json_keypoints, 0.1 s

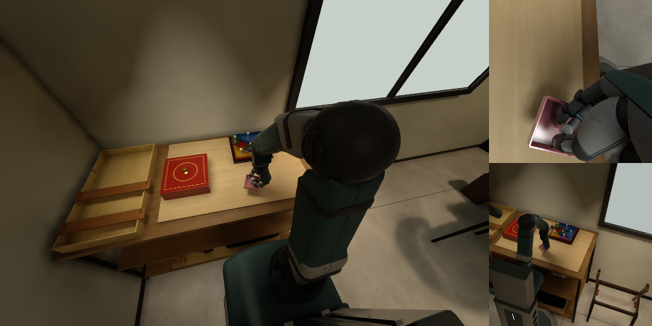R 433 22 123, 41 43 -80, -55 -58 -60, 12, tips 15 31 124, 24 58 126, 6 59 125. Base. Camera 15 156 731, 64 -14 -75, -22 -98 0
{"arm": {"points": [383.0, -30.2, 218.8, 441.5, 31.2, 132.4, 423.9, 12.8, 113.3], "thumb": [15.0, 31.5, 124.2], "index": [24.0, 57.5, 125.7], "middle": [5.9, 59.3, 125.1]}, "base": [0.0, 0.0, 0.000]}

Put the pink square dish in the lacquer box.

{"arm": {"points": [420.0, -28.9, 236.0, 480.5, 28.7, 148.5, 463.0, 12.6, 130.8], "thumb": [15.2, 32.3, 123.5], "index": [23.6, 56.2, 125.3], "middle": [5.9, 59.0, 125.0]}}
